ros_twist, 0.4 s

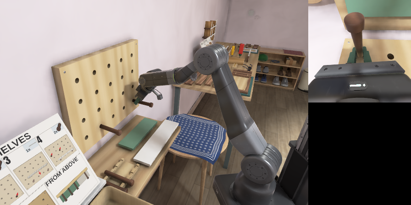R 498 -560 161, 41 -40 -82, 53 84 -14, 19. Base. Camera 544 546 743, -12 -87 -47, -99 12 2

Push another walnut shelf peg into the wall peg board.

twist: {linear: {x: 0.012, y: -0.009, z: -0.001}, angular: {x: 0.00, y: 0.00, z: 0.00}}
gripper: {position: 0.034}
cmd_vel: {linear: {x: 0.000, y: 0.000}, angular: {z: 0.000}}
